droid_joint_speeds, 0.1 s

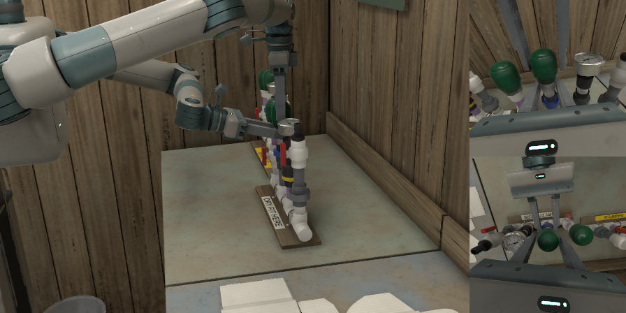R joints 107 -2 -109 64 -67 80 78, 671 92 281, 0 0 -100, 27 96 0, 61. L joints 65 31 -92 125 -9 -94 91, 675 93 221, 96 -1 -30, -1 -100 0, 37. Torso joints 760. Base. Camera 375 -1248 682, 11 93 -36, 99 -14 -6

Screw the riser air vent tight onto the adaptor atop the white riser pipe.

[0.02, 0.01, -0.01, 0.06, -0.04, -0.08, 0.03, 0.83, 0.00, 0.00, 0.00, 0.00, 0.00, 0.00, 0.00, 0.78, 0.000, 0.000, 0.000, 0.00]
